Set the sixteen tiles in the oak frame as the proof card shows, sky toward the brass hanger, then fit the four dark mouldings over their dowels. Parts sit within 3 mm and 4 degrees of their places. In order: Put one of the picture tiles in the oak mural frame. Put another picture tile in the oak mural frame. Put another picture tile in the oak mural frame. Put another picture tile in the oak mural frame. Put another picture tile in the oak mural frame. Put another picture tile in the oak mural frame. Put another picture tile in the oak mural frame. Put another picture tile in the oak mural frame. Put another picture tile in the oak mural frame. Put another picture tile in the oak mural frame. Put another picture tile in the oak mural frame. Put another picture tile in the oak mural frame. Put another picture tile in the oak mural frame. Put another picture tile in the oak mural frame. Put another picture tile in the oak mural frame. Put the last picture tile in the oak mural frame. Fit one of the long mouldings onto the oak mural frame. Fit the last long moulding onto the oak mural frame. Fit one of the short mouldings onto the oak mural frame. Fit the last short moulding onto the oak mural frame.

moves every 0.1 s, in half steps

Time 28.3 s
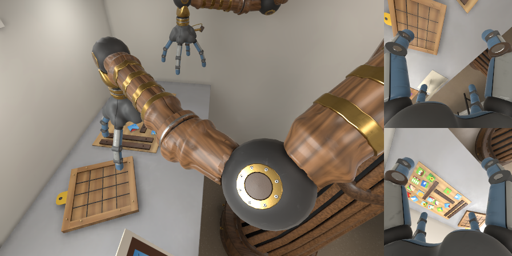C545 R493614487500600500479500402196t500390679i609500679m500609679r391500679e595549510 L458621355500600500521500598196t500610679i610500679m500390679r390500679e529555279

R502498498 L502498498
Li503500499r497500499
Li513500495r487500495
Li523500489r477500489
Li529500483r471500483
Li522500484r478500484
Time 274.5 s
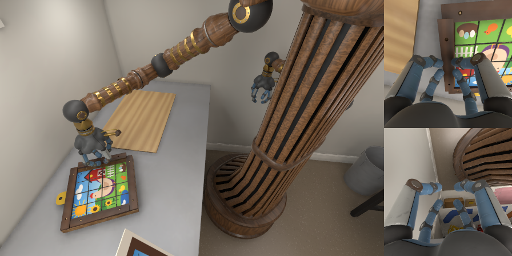C545 R621693518500600500417500444050t500465678i535500679m500535679r465500679e680634433 L402683378501600501586500449029t500525676i525495676m505476675r476506676e471605457

L494502479498498501500
L499500496
L502500499
hold
L503498500500500503500
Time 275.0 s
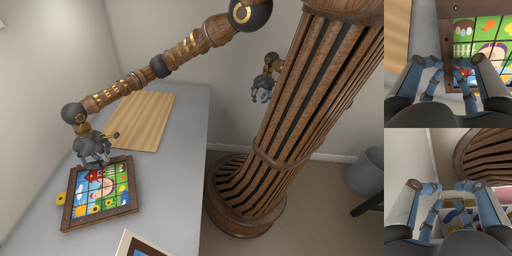C545 R621693518500600500417500444050t500465678i535500679m500535679r465500679e680634433 L401684377500600500586500450029t500525676i525495676m505476675r476506676e469605454

hold
hold
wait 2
L503496500
L504496502
hold
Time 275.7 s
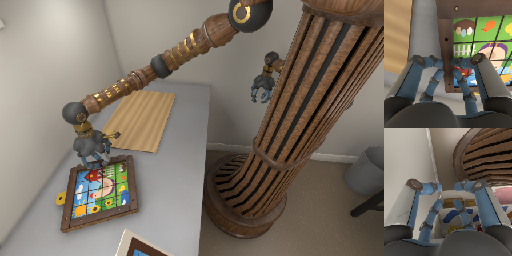C545 R621693518500600500417500444050t500465678i535500679m500535679r465500679e680634433 L401683377500600500586500450029t500525676i525495676m505476675r476506676e470605455

hold
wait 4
L500498500
L500502500
L502504499
L503504498
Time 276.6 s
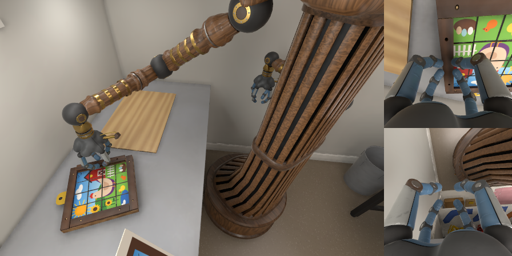C545 R621693518500600500417500444050t500465678i535500679m500535679r465500679e680634433 L401685377500600500586500450029t500525676i525495676m505476675r476506676e470606455

L503504500
L503504500
L503504500
L503504500
L502504499
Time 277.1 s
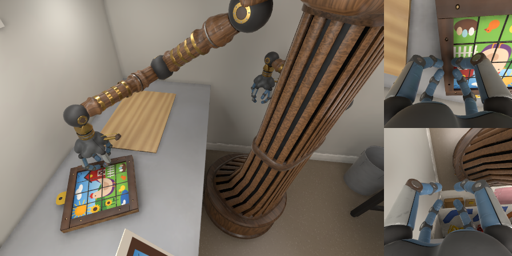C545 R621693518500600500417500444050t500465678i535500679m500535679r465500679e680634433 L401686377500600500586500450029t500525676i525495676m505476675r476506676e471606454

L502504499
L503502500
L503502500500500500500
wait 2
Lt500494497i489504494m496509495r511496494
L503500500t500502500i498504499m496500499r501496498
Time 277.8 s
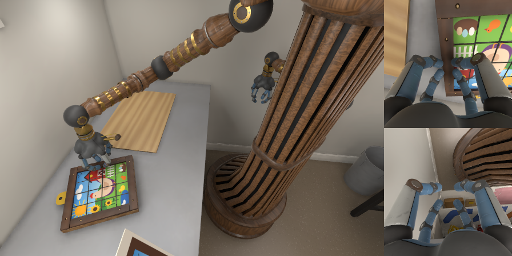C545 R621693518500600500417500444050t500465678i535500679m500535679r465500679e680634433 L401687377500600500586500450029t500525676i525495676m505476675r476506676e471607454

L503498500t500510502i509504502m496490503r491496502
L502494499t500513503i513504503m496486504r487496503
L502488499t500512504i514505504m497487504r486495504
L503484500t500505502i507502502m499493502r492497502
L503480500t500501500i502501500m499498500r498498500
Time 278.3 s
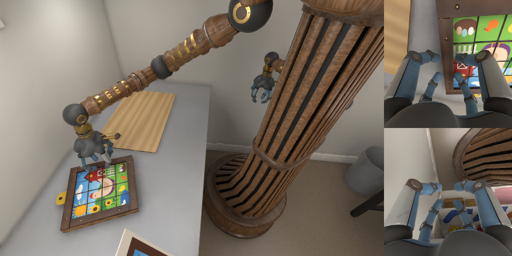C545 R621693518500600500417500444050t500465678i535500679m500535679r465500679e680634433 L401685377500600500586500450057t500539679i539500679m500462679r461500679e470606454

L503476498e490486503
L504470492i499500500
L505466484
L507468457
L511474426
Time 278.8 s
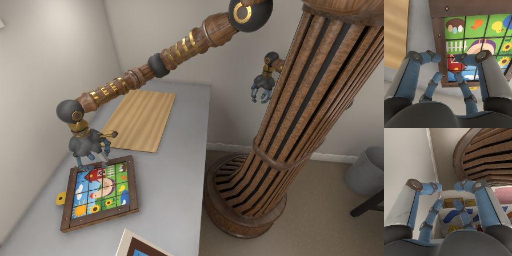C545 R621693518500600500417500444050t500465678i535500679m500535679r465500679e680633433 L402677370500600500586500450056t500538679i538500679m500462679r462500679e467604453

L516482397e463492433
L517488378e459488418
L518492373e462492405
L518494370e469492400
L520496369e472490395
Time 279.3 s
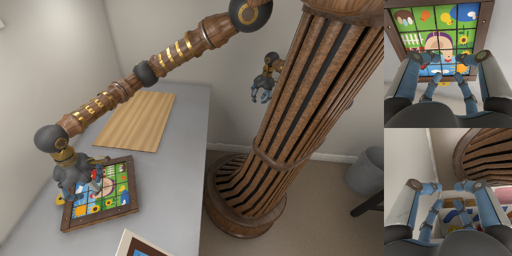C545 R621693518500600500417500444050t500465678i535500679m500535679r465500679e680634433 L406675336501600501586500449056t500538679i538500679m500462679r462500679e457601429

L520498369e478488390
L520498369e484484388
L518496370e489478385
L518498370e497476381
L520498369e505472375
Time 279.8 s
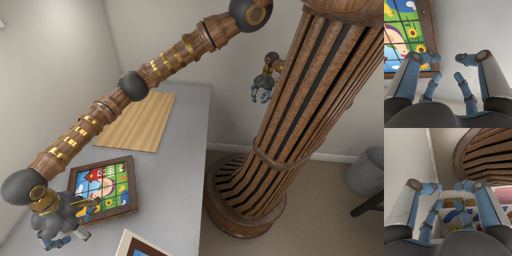C545 R621693518500600500417500444050t500465678i535500679m500535679r465500679e680634433 L410675299501600501586500449056t500538679i538500679m500462679r462500679e453595396

L519496371e511468370
L517498375
L514498393
L512496417
L508496451
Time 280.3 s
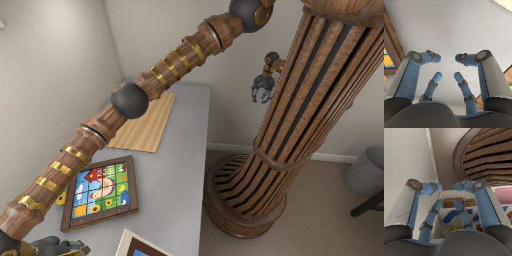C545 R622692517500600500417500444050t500465678i535500679m500535679r465500679e680634433 L415675270501600501586500450056t500538679i538500679m500462679r462500679e460586363

L501496479
L498496494
hold
hold
hold
